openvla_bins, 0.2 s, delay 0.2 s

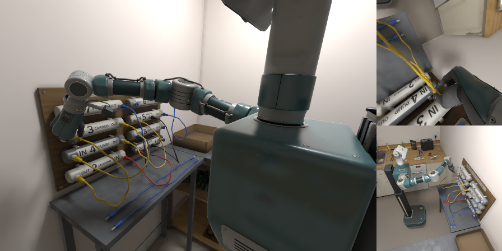R -405 46 622, -29 41 87, -41 76 -50, 2, tips 15 34 124, 17 57 126, 7 45 62, -10 43 56, -22 42 51. Base. Camera 505, 5 -96 -27

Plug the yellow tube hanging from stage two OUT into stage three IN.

126 127 129 128 128 128 0 128 128 128 128 128 128 128 128 128 128 128 128 128 128 128 128 128 128
